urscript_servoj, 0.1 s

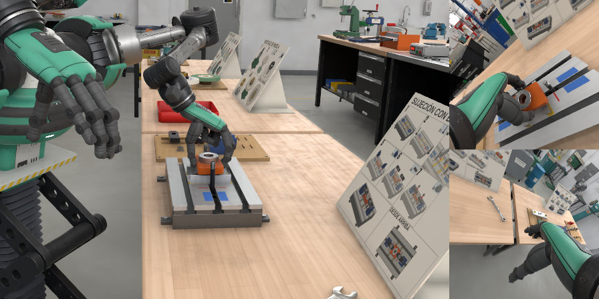R joints 116 89 -76 111 -92 83 -158, 468 -400 258, 0 1 -100, 100 0 0, 96, tips 15 -12 123, 21 106 124, 4 106 125, -13 107 122, -28 104 102. L joints 122 44 -111 133 64 -93 119, 431 131 78, 0 1 -100, -87 -50 0, 50, tips 15 -14 124, 24 -79 125, 7 -78 125, -11 -42 56, -22 -42 51. Torso joints 199. Base. Camera 880 -943 437, -34 90 -27, 93 37 4
servoj([2.0215, 1.5606, -1.3182, 1.9457, -1.6119, 1.4564, -2.7538]) # right
rq_move(0) # right
set_thumb([0.015, -0.012, 0.123]) # right
set_index([0.021, 0.106, 0.124]) # right
set_middle([0.004, 0.106, 0.125]) # right
set_ring([-0.013, 0.107, 0.122]) # right
set_little([-0.028, 0.104, 0.102]) # right
servoj([2.1225, 0.7724, -1.9428, 2.3295, 1.1184, -1.6256, 2.0710]) # left
rq_move(123) # left
set_thumb([0.015, -0.014, 0.124]) # left
set_index([0.024, -0.079, 0.125]) # left
set_middle([0.007, -0.078, 0.125]) # left
set_ring([-0.011, -0.042, 0.056]) # left
set_little([-0.022, -0.042, 0.051]) # left
set_torso([0.199])
set_base([0.000, 0.000, 0.0000])

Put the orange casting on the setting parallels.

servoj([2.0216, 1.5612, -1.3181, 1.9466, -1.6117, 1.4564, -2.7535]) # right
servoj([2.1159, 0.7711, -1.9492, 2.3281, 1.1097, -1.6256, 2.0718]) # left
rq_move(163) # left
set_thumb([0.019, -0.057, 0.110]) # left
set_index([0.022, -0.057, 0.121]) # left
set_middle([0.005, -0.056, 0.118]) # left
set_ring([-0.010, -0.042, 0.056]) # left
set_little([-0.021, -0.041, 0.052]) # left
set_base([0.000, 0.000, -0.0002])
